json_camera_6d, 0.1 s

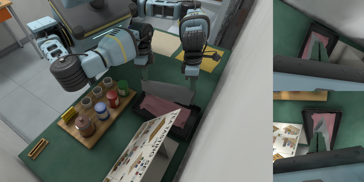R 42 -66 751, 11 79 60, 36 -59 72, 1. L 247 -15 698, 20 80 56, -36 60 -72, 2. Base. Camera 729, -4 -62 -78
{"right": {"position": [0.042, -0.066, 0.751], "rotation": [-0.927, -0.138, 0.348, 0.359, -0.592, 0.722], "gripper": 0.001}, "left": {"position": [0.247, -0.015, 0.698], "rotation": [0.910, 0.059, -0.410, -0.362, 0.597, -0.716], "gripper": 0.002}, "base": [0.000, 0.000, 0.000]}

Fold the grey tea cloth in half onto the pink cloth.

{"right": {"position": [0.033, -0.056, 0.746], "rotation": [-0.901, -0.198, 0.386, 0.429, -0.533, 0.729], "gripper": 0.000}, "left": {"position": [0.233, 0.008, 0.683], "rotation": [0.888, 0.106, -0.447, -0.429, 0.542, -0.723], "gripper": 0.000}, "base": [0.000, 0.000, 0.000]}
